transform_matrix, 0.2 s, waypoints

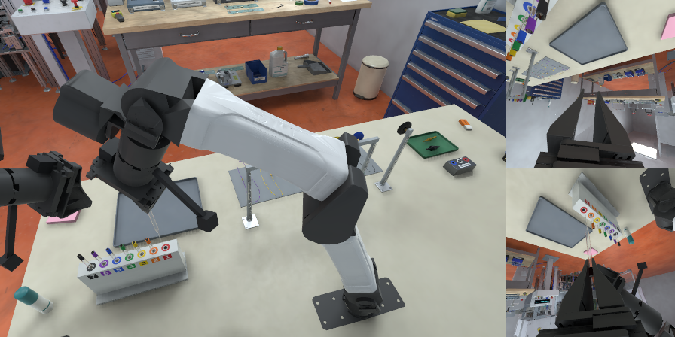R 233 91 263, 29 43 -85, -83 57 0, 6. L 322 236 211, 57 -47 -68, 69 72 9, 22. Camera -82 -20 647, 68 -17 -72, -24 -97 0
right matrix: -0.483 -0.825 0.294 0.233 -0.702 0.565 0.434 0.091 -0.524 0.003 -0.852 0.263; gripper: 0.006
left matrix: -0.447 0.689 0.570 0.322 0.516 0.719 -0.466 0.236 -0.731 0.086 -0.677 0.211; gripper: 0.022

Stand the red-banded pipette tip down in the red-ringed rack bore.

right matrix: -0.485 -0.824 0.295 0.233 -0.702 0.567 0.430 0.091 -0.522 0.002 -0.853 0.261; gripper: 0.005
